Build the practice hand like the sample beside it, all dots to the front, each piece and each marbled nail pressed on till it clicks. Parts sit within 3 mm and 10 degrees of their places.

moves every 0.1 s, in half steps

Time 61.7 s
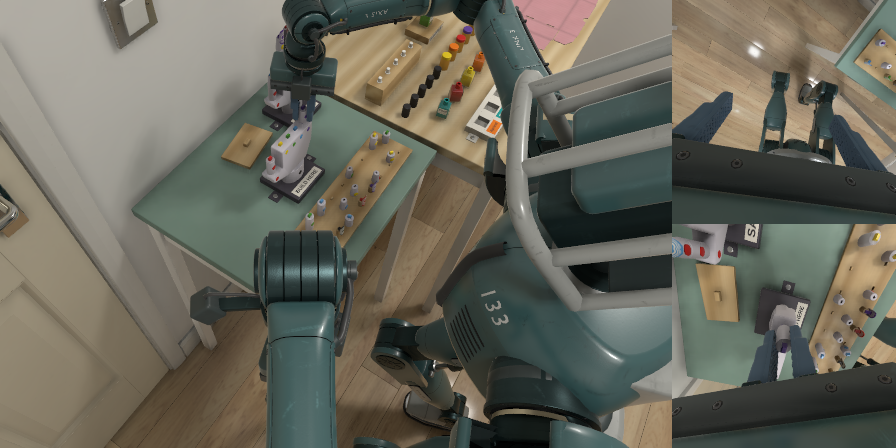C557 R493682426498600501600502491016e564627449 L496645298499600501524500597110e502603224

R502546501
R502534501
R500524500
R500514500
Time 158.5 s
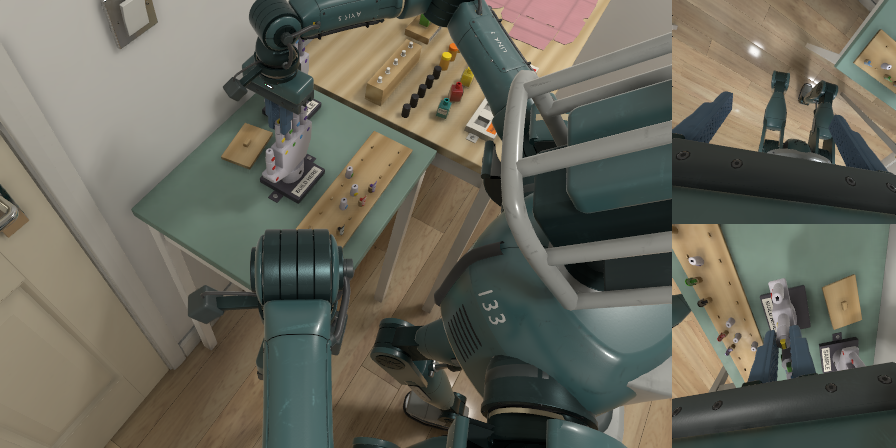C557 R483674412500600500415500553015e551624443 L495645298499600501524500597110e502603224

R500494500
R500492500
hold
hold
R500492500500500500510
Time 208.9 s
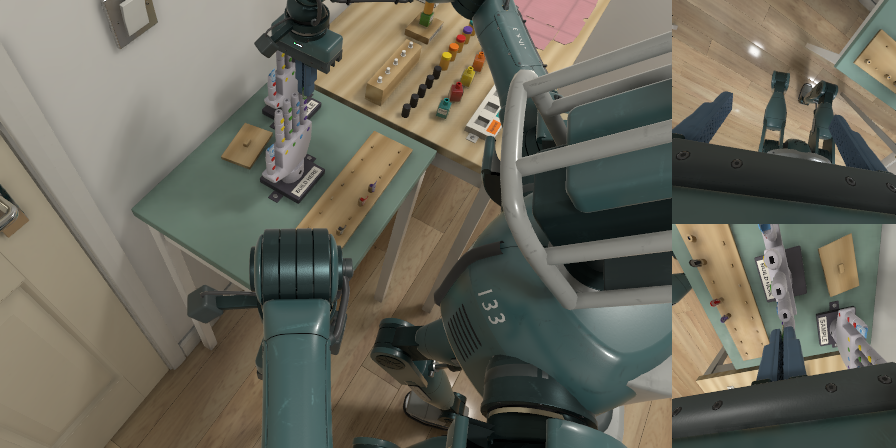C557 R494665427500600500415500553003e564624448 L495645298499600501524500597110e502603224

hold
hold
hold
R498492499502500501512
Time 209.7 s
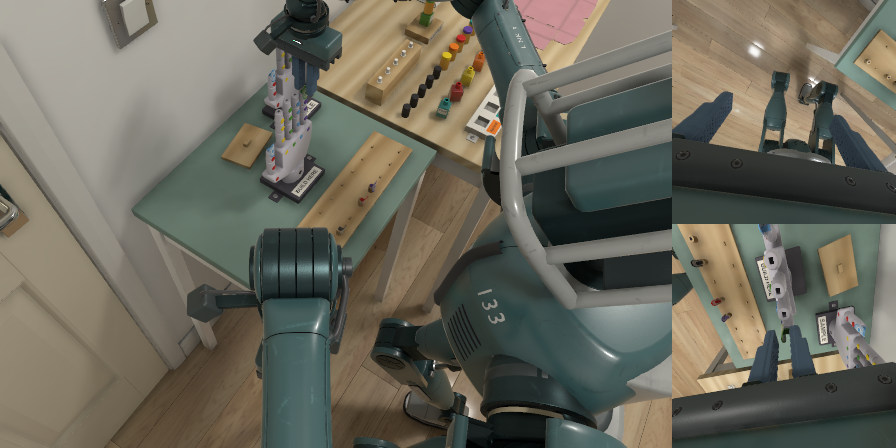C557 R494664427500600500415500553015e564624448 L495645298499600500524500597110e502603224

R500480500
R501466494
R509456482
R518468462e503480495
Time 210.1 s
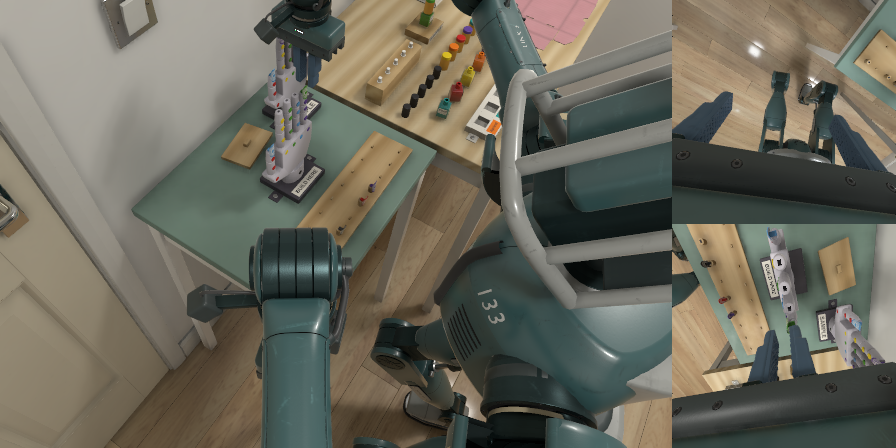C557 R495657424500600500415500553015e564622447 L495645298499600500524500597110e502603224

R527494439
R534524424
R538546420
R538560420
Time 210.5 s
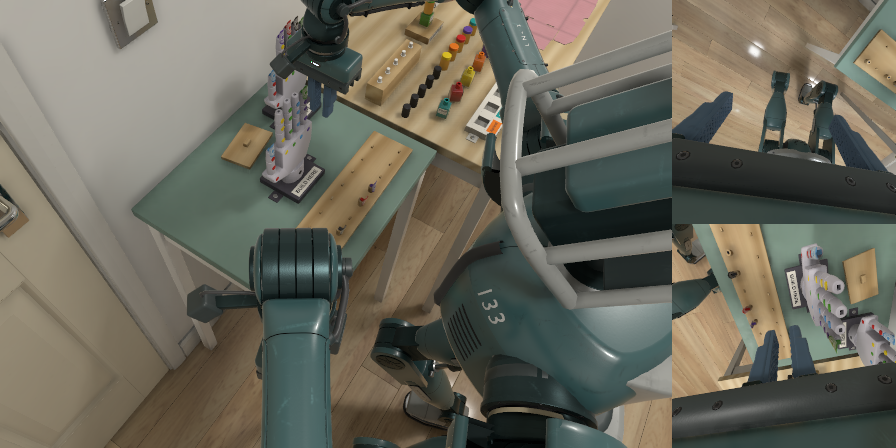C557 R503663409500600501415500553015e565621447 L495645298499600500524500597110e502603224

R537566422498498499500
R535572426
R532578431e481506496
R528584438
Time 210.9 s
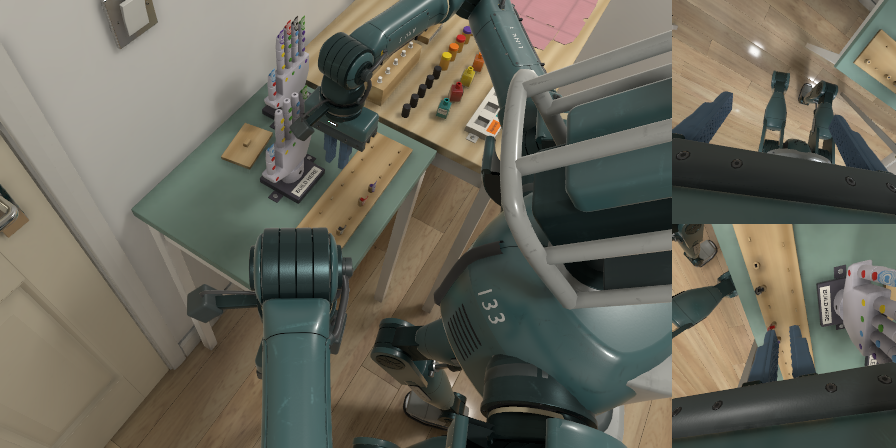C557 R510678394500600501415500552015e562623447 L495645298499600500524500597110e502603224

R526588445
R522592455
R516596465
R511586478499498502500
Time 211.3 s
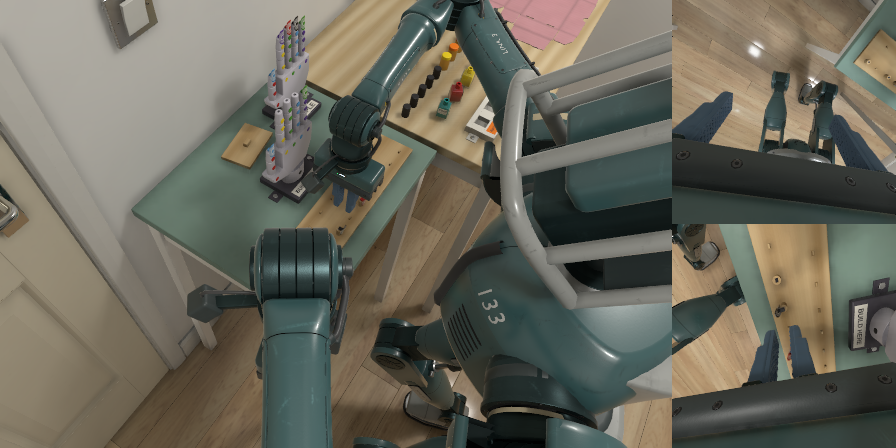C557 R514697385501600501415500552015e555628446 L495645298499600501524500597110e502603224

R505568491
R501542498e493512500
R500518500
hold
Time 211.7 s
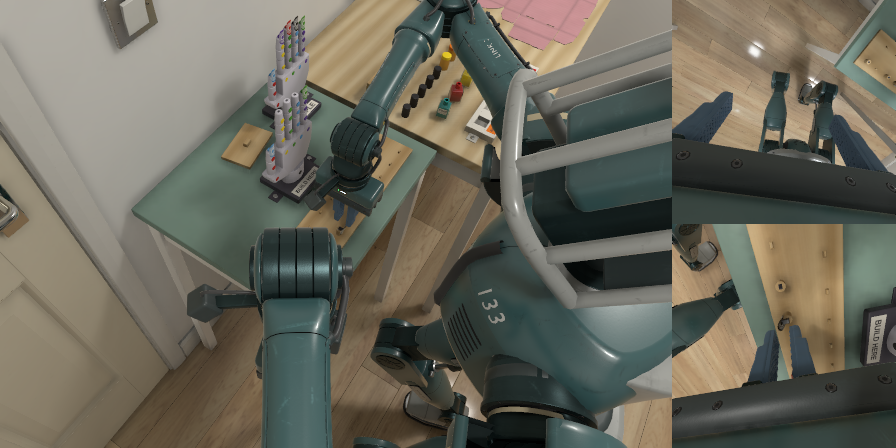C557 R514705385500600500414500552015e553632446 L495645298499600500524500597110e502603224

hold
hold
hold
R499514497500512500495
R500530496500524500500
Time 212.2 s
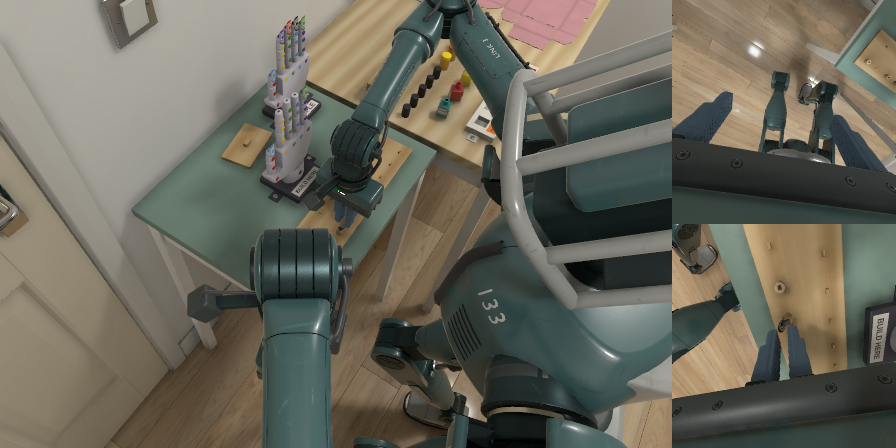C557 R514707384500600500417500556009e553632446 L495645298499600500524500597110e502603224

R502536497498518499500
R501530498
R500528500500502500500
R501530503
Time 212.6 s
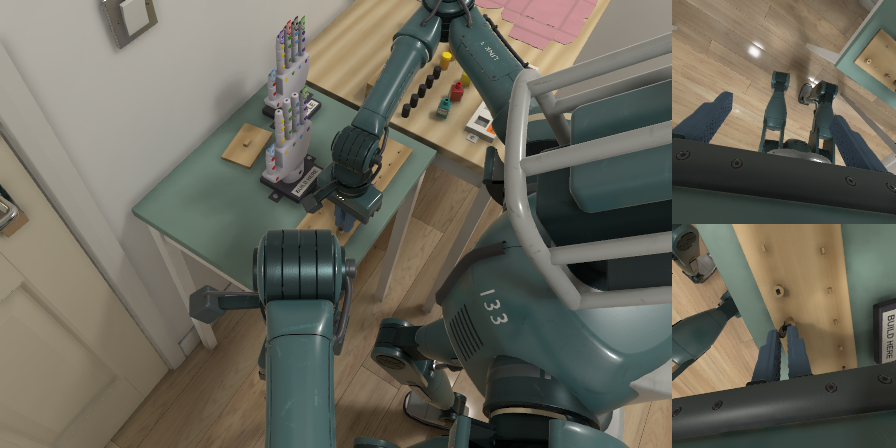C557 R514709384499600500421499561010e552634445 L495645298499600501524500597110e502603224

R501532503
R501534503501500498491
hold
hold
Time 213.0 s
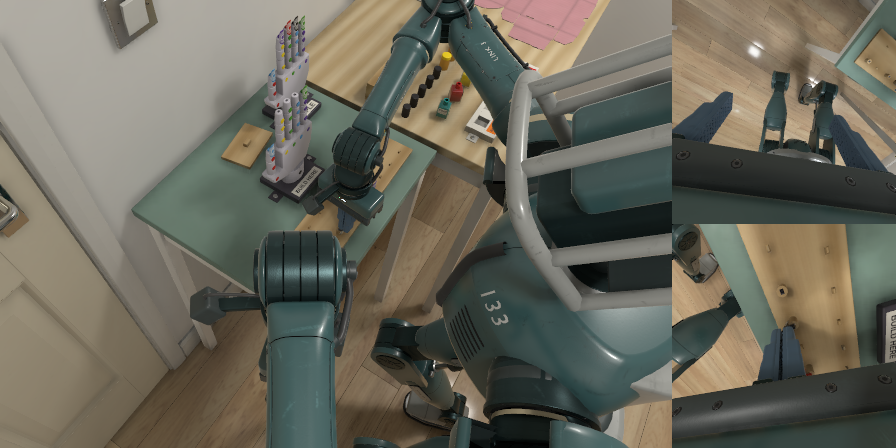C557 R515709383500600500421500561000e551634445 L496645298499600501524500597110e502603224

hold
R494532510
R494518510
R493498512
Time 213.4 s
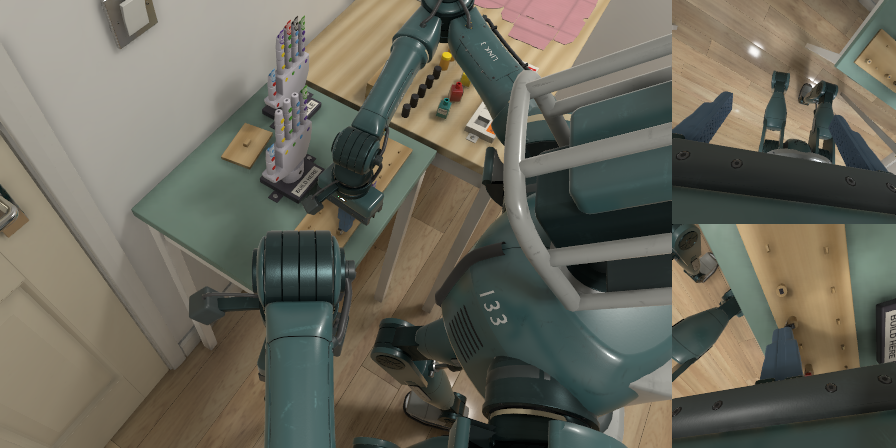C557 R514708384500600500421500561000e551634445 L495645298499600501524500597110e502603224

R486466520500500500500
R484430527500498500500e530470509
R476406539e537460508
R469402549502496501500
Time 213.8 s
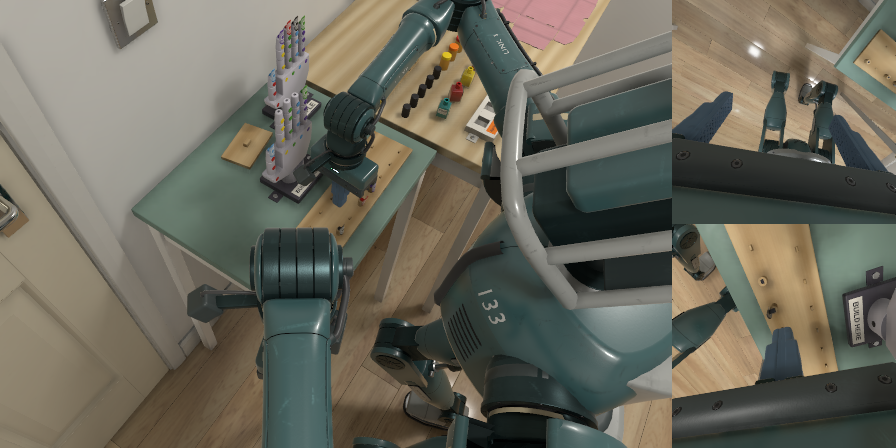C557 R510694390500600500420500561000e557629447 L495645298499600501524500597110e502603225

R465404554
R466406557500494500500
R465406558500494500500
R462408559501494498500
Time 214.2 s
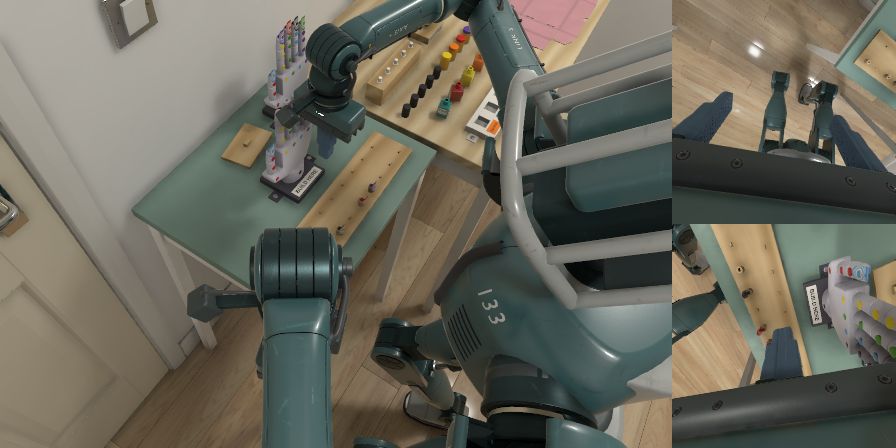C557 R503674402500600499418500557000e562625448 L495645298499600501524500597110e502603224

R461410561501494498500e500472493
R461412561502494501500e494470490
R463414562502496501500e491472488
R464422560
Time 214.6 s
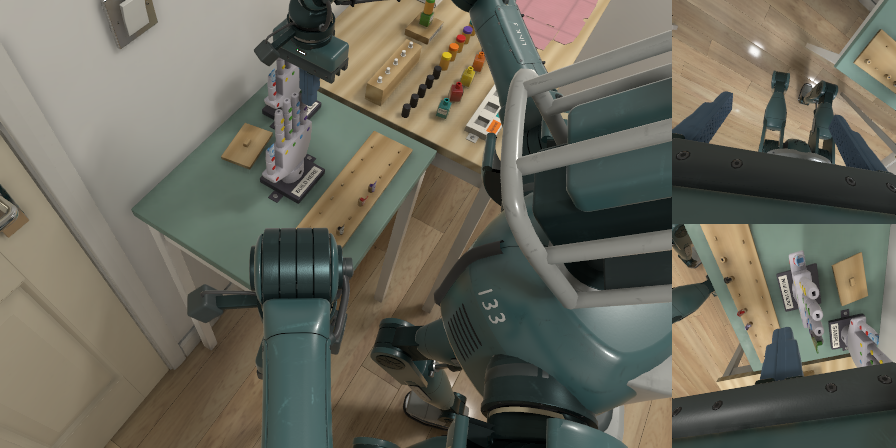C557 R495656415500600499416500554000e561619446 L495645298499600500524500597110e502603224

R467444550501498498500
R476472539
R487506522502498501500
R495528509
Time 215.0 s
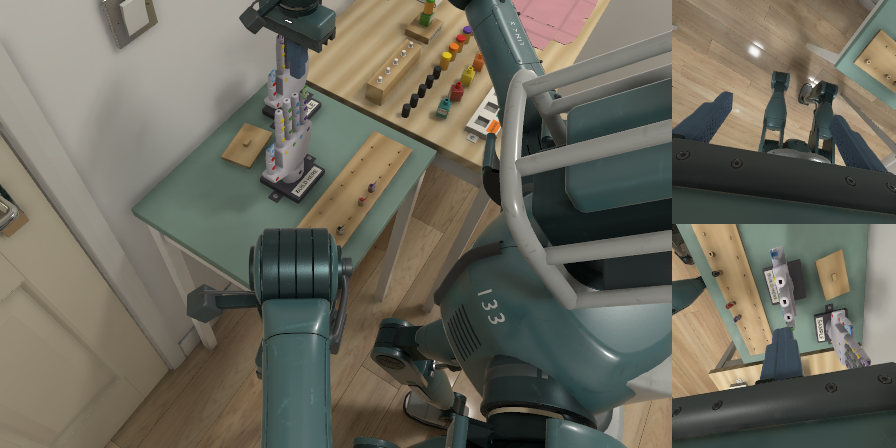C557 R491652421500600500415500553000e559617444 L495645298499600501524500597110e502603224

R499526502
hold
hold
hold
R511510481500500500515
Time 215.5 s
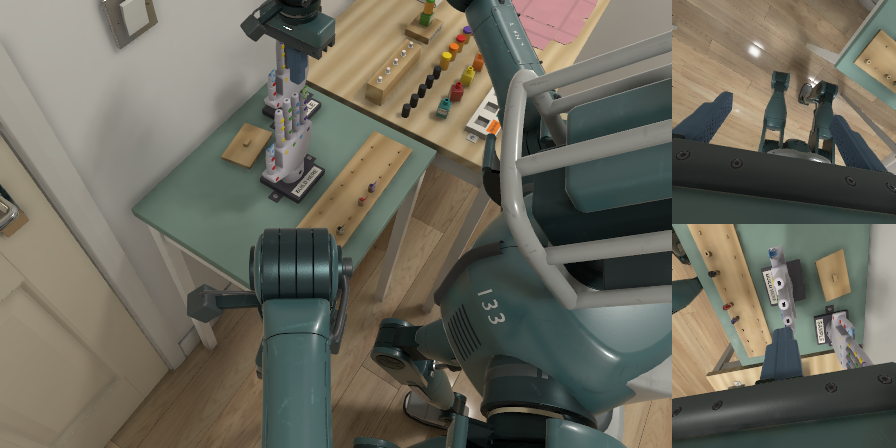C557 R491654422500600500415500553000e559618445 L495645298499600501524500597110e502603224

R525520459
R539534435
R549544422
R553556415e510506506
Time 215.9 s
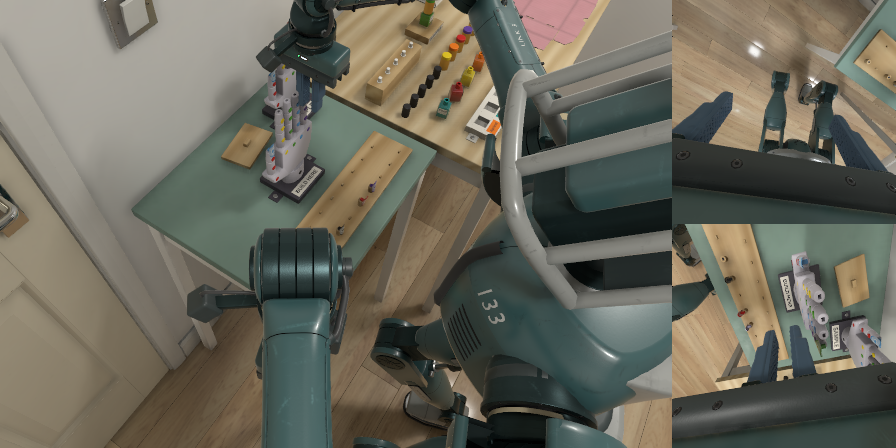C557 R498660410500600501415499553015e562620446 L495645298499600500524500597110e502603224

R551564419498498499500e505504503
R549572422
R545580429
R538590436
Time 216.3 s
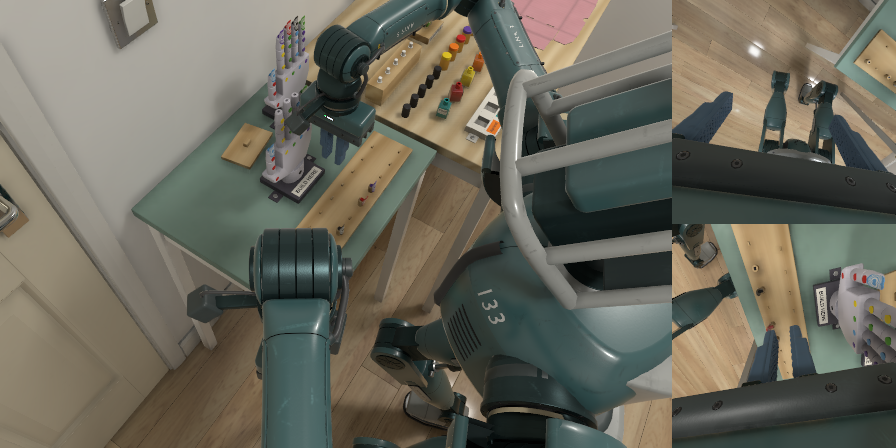C557 R508675394500600501415500552015e561622446 L495645298499600501524500597110e502603224

R532598447
R525604462
R516602473e472530497
R509586485e478528498
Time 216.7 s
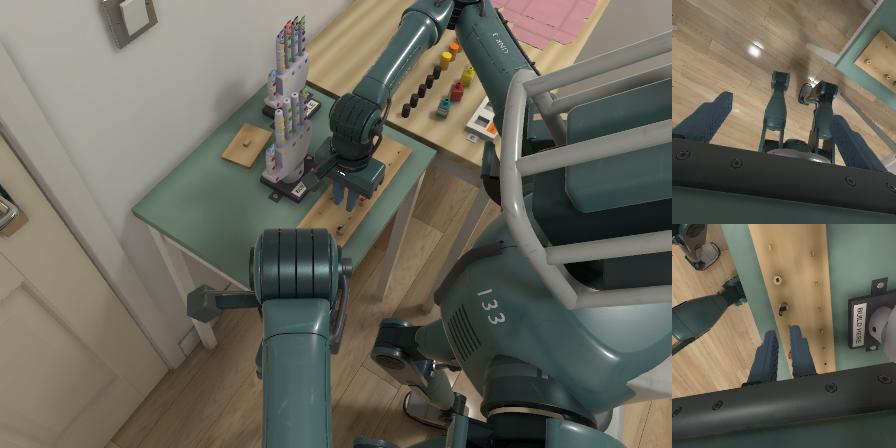C557 R514696385501600500415500553015e555628446 L495645298499600500524500597110e502603224

R504562493e485520498
R503534499
hold
hold
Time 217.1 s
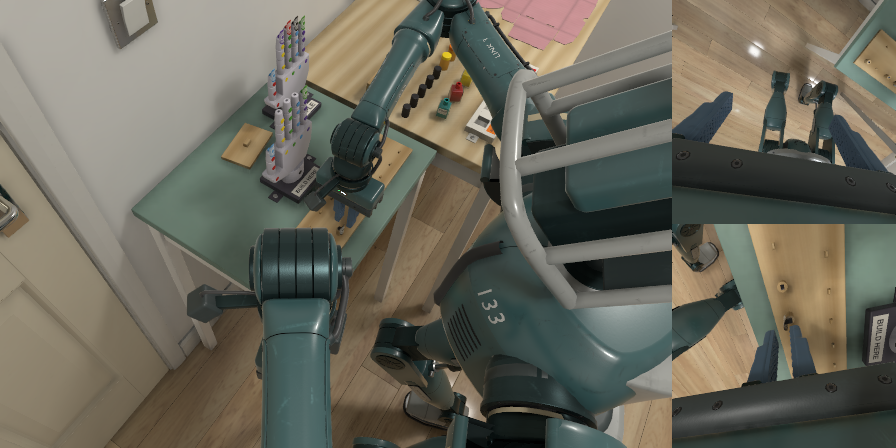C557 R514705384500600500415500553015e553631445 L495645298499600501524500597110e502603224

hold
hold
R497516501500502500494
R495532501
R497536501500502500500
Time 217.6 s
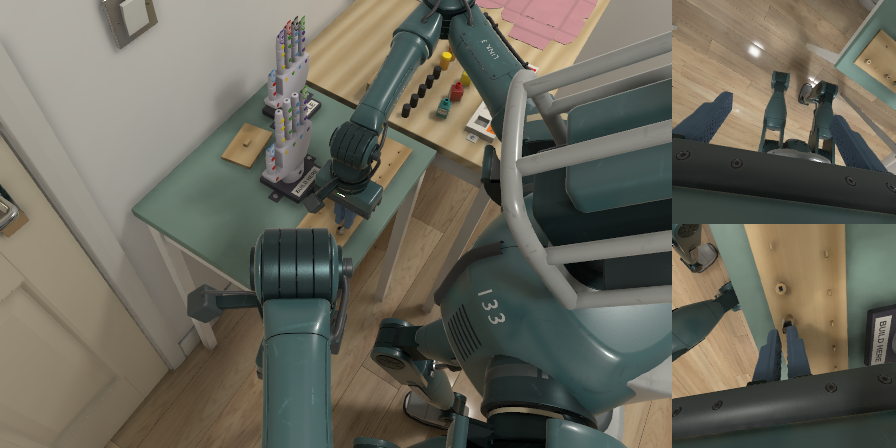C557 R514708384500600500416500554008e552633445 L495645298499600501524500597110e502603224

R500528500
R500520500
R500512500
R500508500
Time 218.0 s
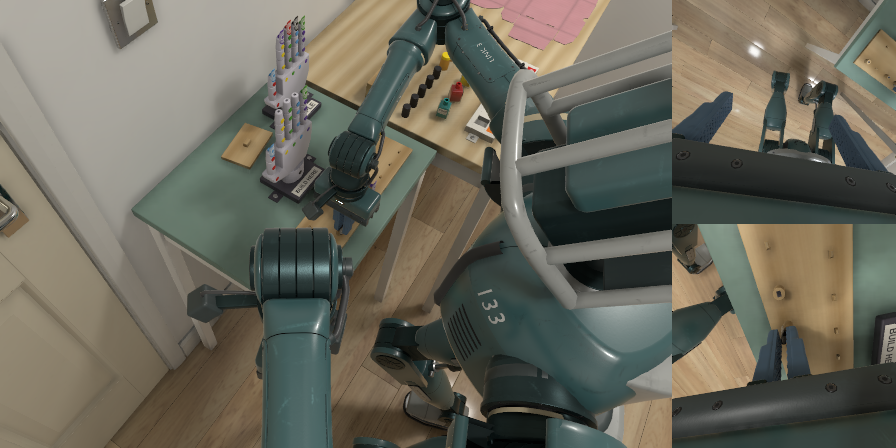C557 R514712385500600500416500554008e551635445 L495645298499600501524500597110e502603224

R500506500
hold
R500506500500500500492
hold
hold
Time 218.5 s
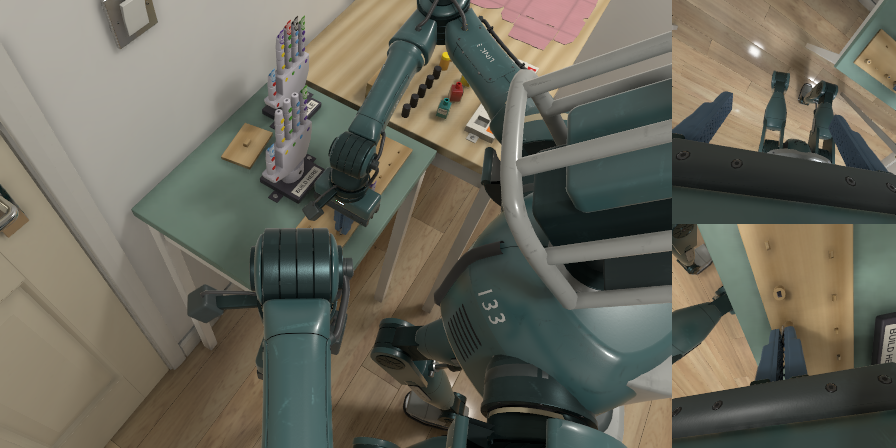C557 R514712384500600500416500554003e551635445 L495645298499600501524500597110e502603224

hold
R500498500
R500482500
R496454507
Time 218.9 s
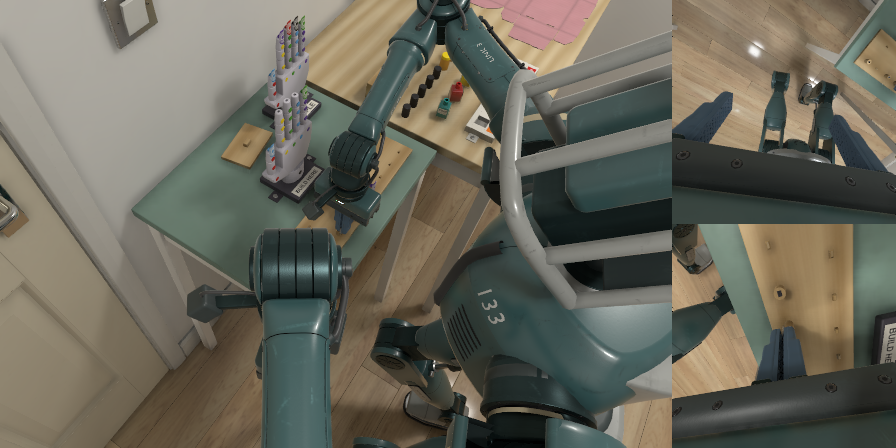C557 R514711384500600500416500554003e551634445 L495645298499600500524500597110e502603224

R489428519
R480412533e536464510
R473404545e539466509
R466402552e534470506
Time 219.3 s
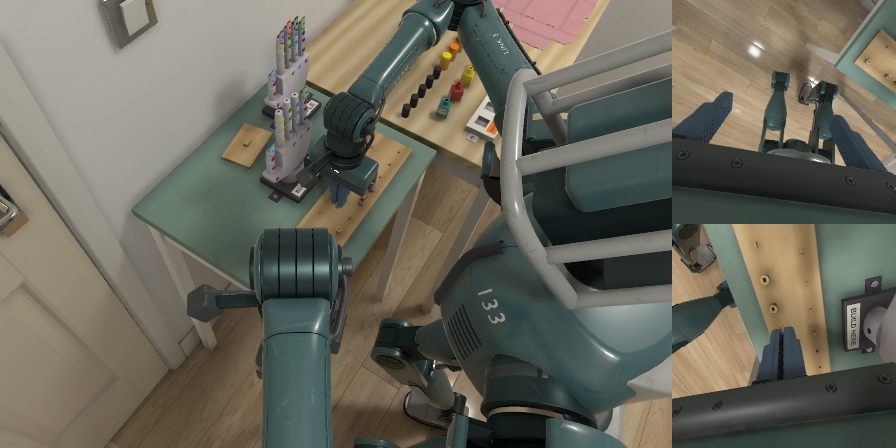C557 R510694390500600500416500554003e558628447 L495645298499600501524500597110e502603224

R464404556e525472501
R463406557
R465408558
R464410560
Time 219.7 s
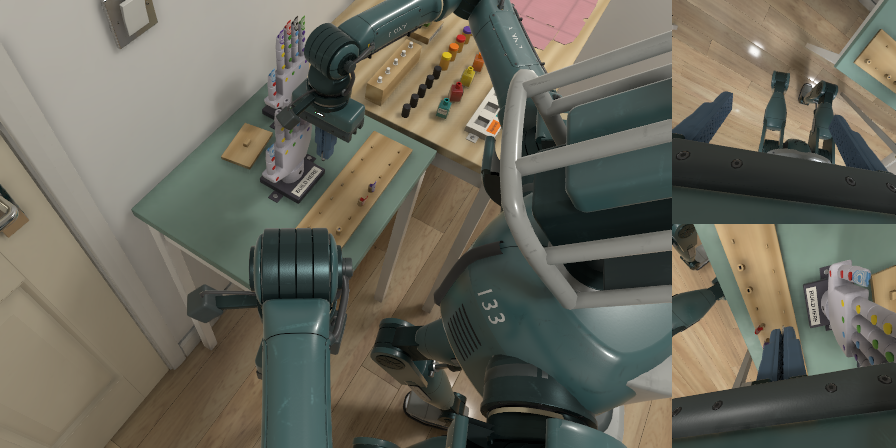C557 R503674402500600500416500554003e562623447 L495645298499600501524500597110e502603224

R464410560
R462412559
R461416561
R466434557
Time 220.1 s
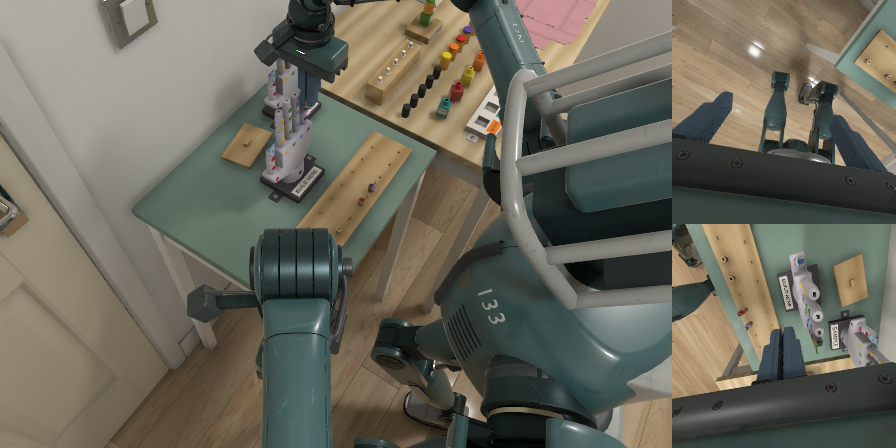C557 R495656415500600499415500553003e561619445 L495645298499600501524500597110e502603224

R472458546
R482488531
R489518514e500500500
R497528505
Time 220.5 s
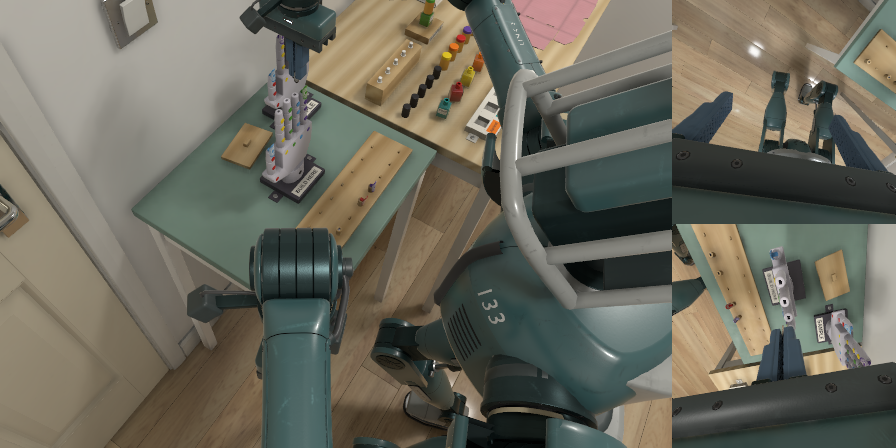C557 R491652421500600500415500553003e559617444 L495645298499600501524500597110e502603224

R500518500500498500500
hold
hold
hold
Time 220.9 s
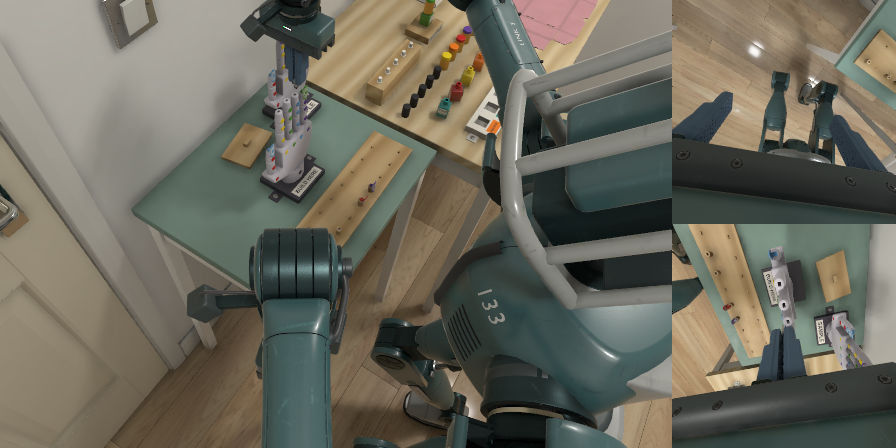C557 R491654421500600500415500553003e559618445 L495645298499600501524500597110e502603224

R502510501
R503522499
R502528501
R500526500
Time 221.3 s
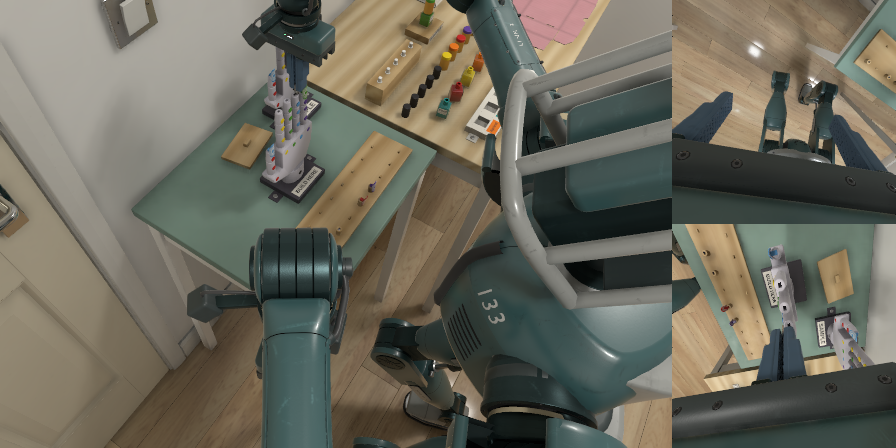C557 R491658422500600500415500553003e560619445 L495645298499600500524500597110e502603224

R500520500
R500514500
R500510500
R500510500
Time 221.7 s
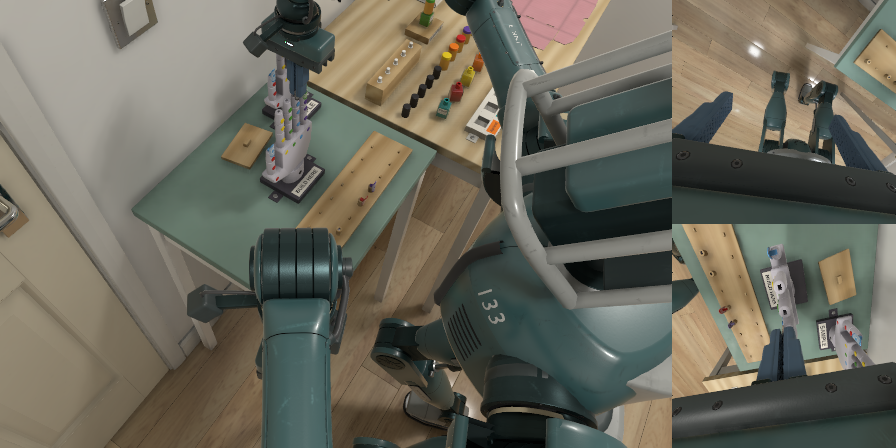C557 R491661421500600500415500553003e560621446 L495645298499600501524500597110e502603224

R500512500
R500514500
R500518500
R500520500501500498500
